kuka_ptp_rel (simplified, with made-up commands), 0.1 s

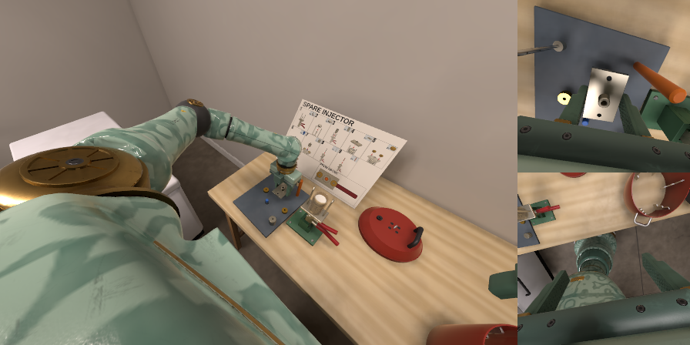R joints 145 42 -105 129 161 -101 111, 306 -149 429, -1 0 -100, 0 -100 0, 110. L joints 76 48 -98 90 99 -79 -113, 477 281 58, 0 -2 -100, -1 -100 2, 47. Torso joints 348. Base. Camera 118 56 622, 47 47 -75, 71 -70 0

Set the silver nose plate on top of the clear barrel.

L: PTP_REL {A1 2.72, A2 1.25, A3 0.55, A4 2.34, A5 2.93, A6 -3.35, A7 1.70}
L: GRIP(39.3)
